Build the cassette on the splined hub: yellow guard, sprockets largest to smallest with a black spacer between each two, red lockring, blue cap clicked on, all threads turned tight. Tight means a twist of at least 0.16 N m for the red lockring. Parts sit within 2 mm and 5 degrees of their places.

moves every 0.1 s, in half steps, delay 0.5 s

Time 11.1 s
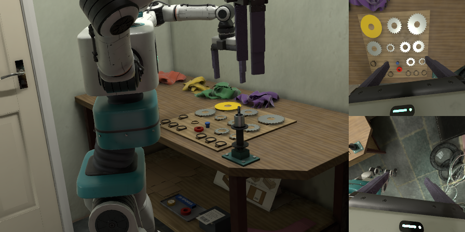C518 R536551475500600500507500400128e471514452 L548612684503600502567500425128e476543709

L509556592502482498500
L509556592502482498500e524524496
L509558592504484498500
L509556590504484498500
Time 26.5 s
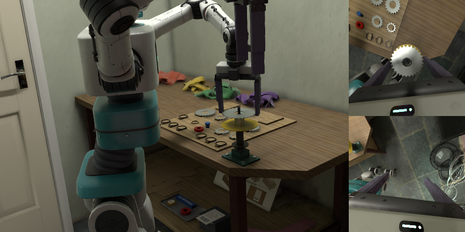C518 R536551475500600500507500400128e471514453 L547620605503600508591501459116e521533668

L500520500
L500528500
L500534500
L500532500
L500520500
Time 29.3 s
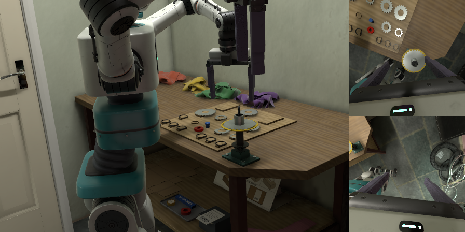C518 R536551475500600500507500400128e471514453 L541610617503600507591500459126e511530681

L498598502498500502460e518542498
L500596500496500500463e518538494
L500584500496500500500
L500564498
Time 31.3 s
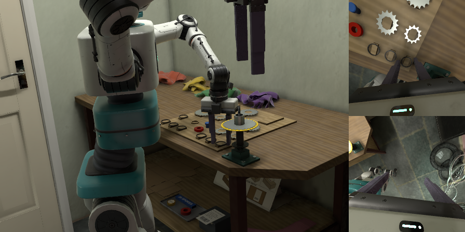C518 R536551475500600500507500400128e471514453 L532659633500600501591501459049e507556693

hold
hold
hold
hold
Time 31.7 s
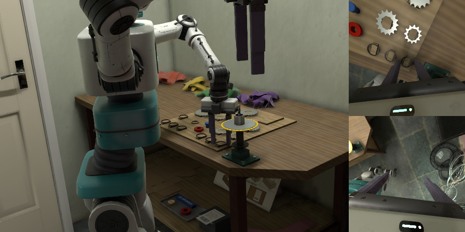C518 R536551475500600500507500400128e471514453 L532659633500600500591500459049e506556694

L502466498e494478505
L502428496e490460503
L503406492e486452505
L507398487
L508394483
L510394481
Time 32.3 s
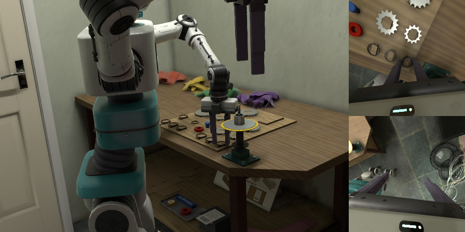C518 R536551475500600500507500400128e471514453 L532659633500600500591500459039e506556694

L512394477e502450482
L517402468e511450473
L529426447e532458455
L539454428
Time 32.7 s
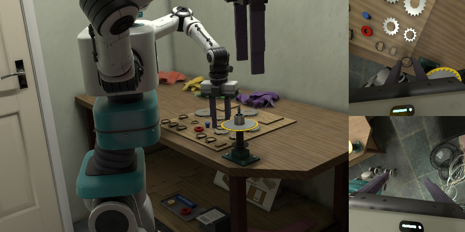C518 R536551475500600500507500400128e471514453 L533640631500600500591500459039e503546695

L542480419
L541500424
L529520445
L517536470
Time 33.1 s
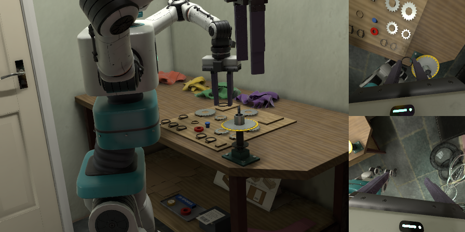C518 R536551475500600500507500400128e471514453 L535619627500600500591500459039e503535692

L507546489
L504544498
L500528500e504506498
hold
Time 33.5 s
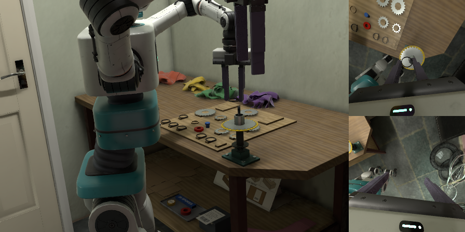C518 R536551475500600500507500400128e471514453 L544611609499600501591501459039e515531676

hold
hold
L500506502
L500514502
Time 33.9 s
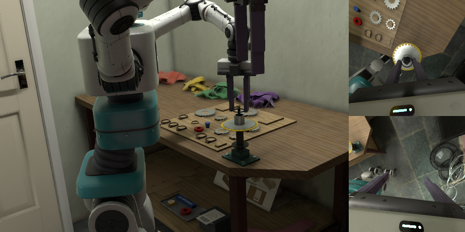C518 R536551475500600500507500400128e471514453 L547619605500600500591500459039e519536673

L500522500
L502526500
L502532500
L500532500
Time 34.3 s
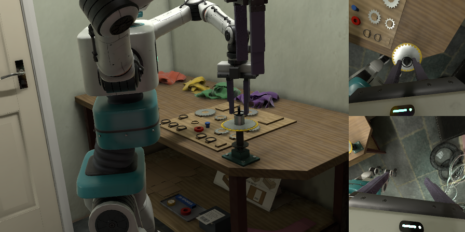C518 R536551475500600500507500400128e471514453 L547621605500600500591500459039e519535672

L500520500
hold
hold
hold
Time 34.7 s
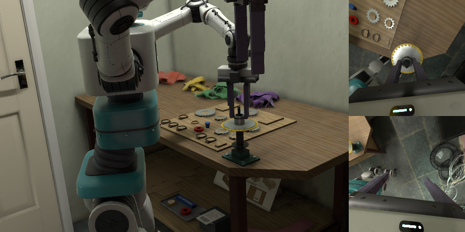C518 R536551475500600500507500400128e471514453 L547625605500600500591500459039e520537672

L500500500500500500510
hold
hold
hold
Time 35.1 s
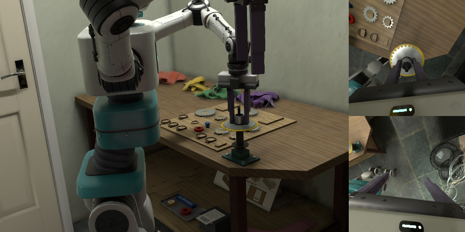C518 R536551475500600500507500400128e471514453 L547629605500600500591500459039e521540672

hold
hold
L500482500
L500450500
L500428502500500500540
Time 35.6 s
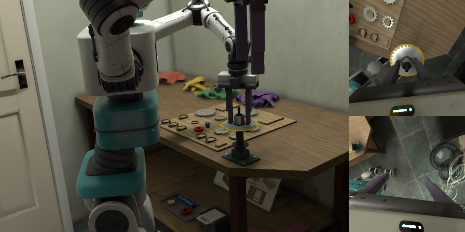C518 R536551475500600500507500400128e471514453 L547629605500600500591500459049e521540672

L500418504500500500540e481460508
L498432518500500500540e477466514
L492462539500500500540e471484533
L486490564500500502540e463500552
L483508586500500502540
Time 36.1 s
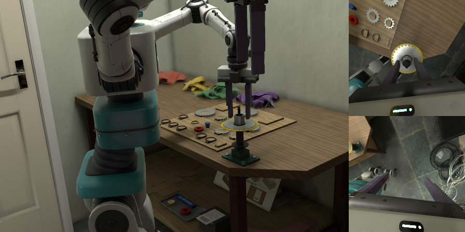C518 R536551475500600500507500400128e471514453 L547622605500600500591500459049e520538673

L482522598
L480532601
L480538601
L480538601e431528557
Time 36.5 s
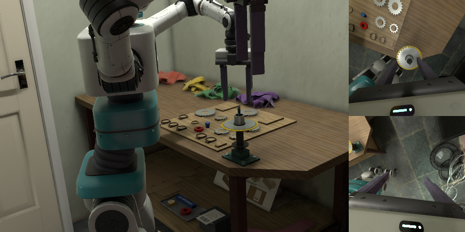C518 R536551474500600500507500400128e471514453 L546610609500600500591500459070e514531677

L480538601
L480538601
L480540602
L482538600
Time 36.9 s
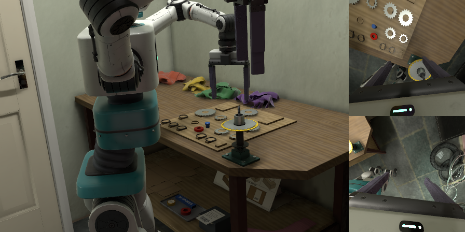C518 R536551475500600500507500400128e471514453 L542616633500600499591500459110e502536693

L480538601
L480538601
L480538601
L482538602
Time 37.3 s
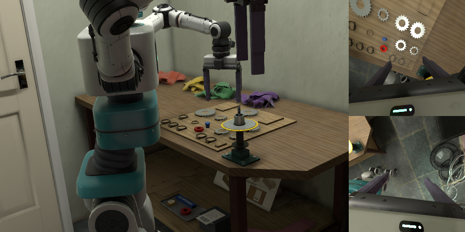C518 R536551475500600500507500400128e471514453 L537624655500600499591500459110e486544706

L482538602
L482536600
L480538601
L480538601
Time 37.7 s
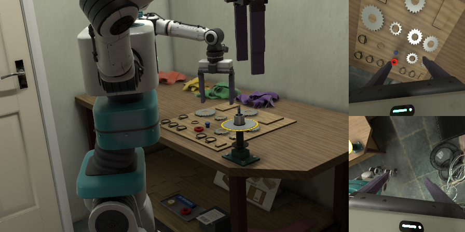C518 R536551475500600500507500400128e471514453 L533633678500600499591500459110e469553712

L482536600
L482536598
L484532584
L488524563
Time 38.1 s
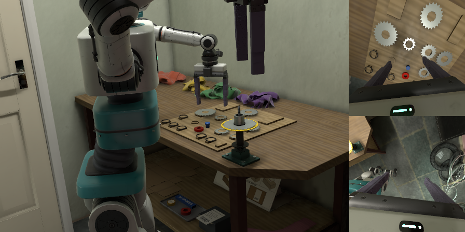C518 R536551475500600500507500400128e471514453 L529641701499600499591500459110e458558714

L492514541
L496506517
hold
L502500500502500500500
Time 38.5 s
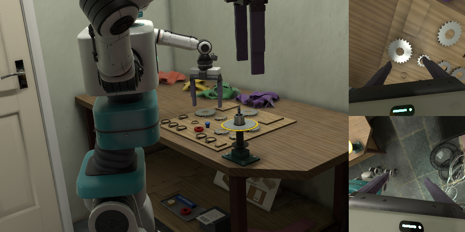C518 R536551475500600500507500400128e471514453 L525650723499600499591500459110e455559714

hold
L500508500
L500522500
L500530500
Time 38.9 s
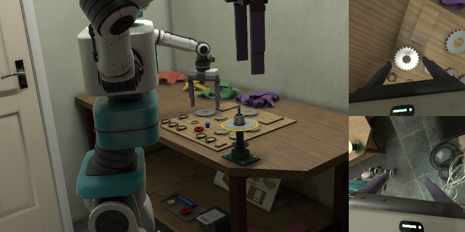C518 R536551475500600500507500400128e471514453 L524652730499600500591500459110e455559714

L500530500500502500500
L498522500
hold
hold
